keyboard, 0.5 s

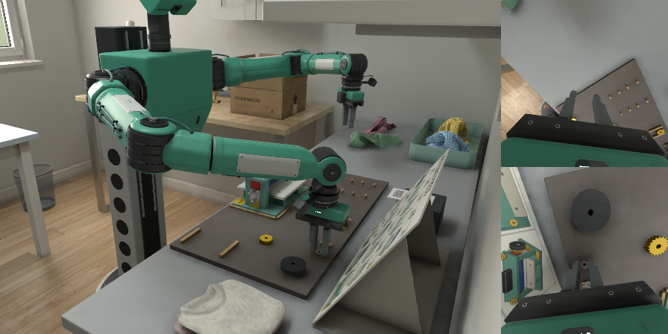R 165 512 810, -1 100 0, -85 -1 52, 17. L 353 361 1400, -1 100 0, 24 0 -97, 32. Base. Camera 546, 0 36 93, 100 -1 0

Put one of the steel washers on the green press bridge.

R> a13 r63 w23 q9 l1 x17
